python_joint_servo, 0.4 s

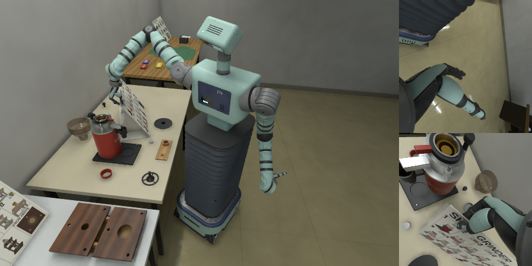R joints 51 128 -77 116 122 -59 56, 264 -529 969, -38 32 -87, 67 -55 -50, 0, tips 13 33 104, 17 43 105, 4 44 105. L joints -27 -1 22 82 30 -135 -22, -131 396 653, -89 45 7, 30 49 82, 81, tips 13 10 103, 18 -89 104, 3 -90 105. Torso joints 256. Base. Camera 894 466 1633, -65 -44 -62, -59 81 5
right.servo_j([0.892, 2.236, -1.344, 2.021, 2.127, -1.028, 0.973])
right.gripper.move(0.000)
right.move_thumb(0.013, 0.033, 0.104)
right.move_index(0.017, 0.043, 0.105)
right.move_middle(0.004, 0.044, 0.105)
left.servo_j([-0.476, -0.014, 0.383, 1.431, 0.518, -2.365, -0.390])
left.gripper.move(0.081)
left.move_thumb(0.013, 0.010, 0.103)
left.move_index(0.018, -0.089, 0.104)
left.move_middle(0.003, -0.090, 0.105)
torso.move(0.256)
base.move(0.000, 0.000, 0.000)

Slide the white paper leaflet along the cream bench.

right.servo_j([0.892, 2.238, -1.346, 2.022, 2.129, -1.027, 0.971])
right.gripper.move(0.007)
right.move_thumb(0.013, 0.027, 0.104)
right.move_index(0.017, 0.049, 0.106)
right.move_middle(0.004, 0.050, 0.106)
